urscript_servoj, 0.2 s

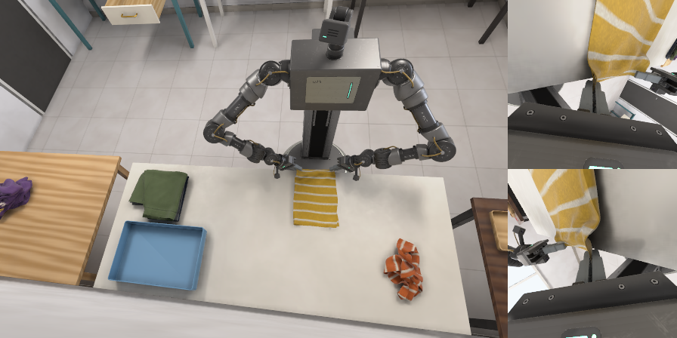R joints 49 51 -105 117 -16 -8 -51, 304 -121 827, 0 75 -66, -2 -66 -75, 3. L joints 52 40 -111 117 -14 -20 -45, 291 60 814, -1 -70 -71, 1 -71 70, 3. Torso joints 821. Base. Camera 979 -124 2270, -41 -15 -90, -10 99 -12
servoj([0.8599, 0.8891, -1.8388, 2.0462, -0.2794, -0.1404, -0.8887]) # right
rq_move(249) # right
servoj([0.9050, 0.6927, -1.9387, 2.0506, -0.2527, -0.3512, -0.7889]) # left
rq_move(249) # left
set_torso([0.821])
set_base([0.000, 0.000, 0.0000])

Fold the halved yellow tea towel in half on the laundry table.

servoj([0.8595, 0.8994, -1.8169, 2.0392, -0.2817, -0.1026, -0.7713]) # right
rq_move(255) # right
servoj([0.9165, 0.7120, -1.9109, 2.0393, -0.2635, -0.2860, -0.6701]) # left
rq_move(247) # left
